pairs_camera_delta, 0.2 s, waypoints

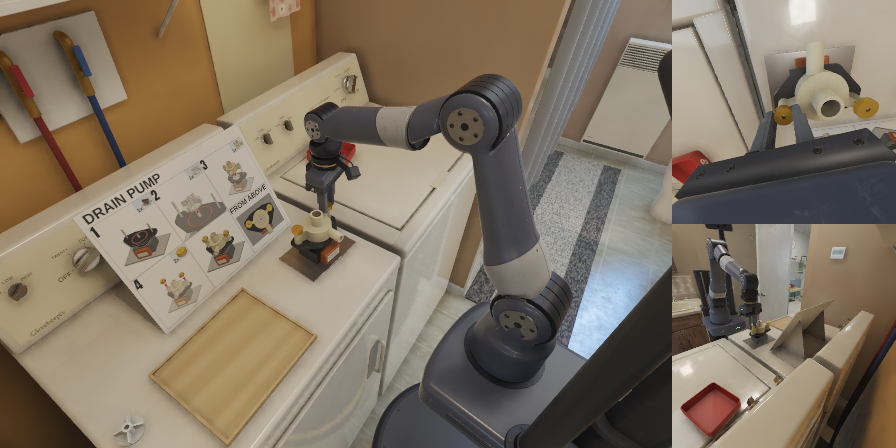R -23 -50 980, 0 72 69, -46 61 -64, 25. Camera 757, 0 -73 -69

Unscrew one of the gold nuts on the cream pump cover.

position x=+1 y=+1 z=-1 rotation rx=-0.2 ry=-20.3 rz=-19.3 grip=-4
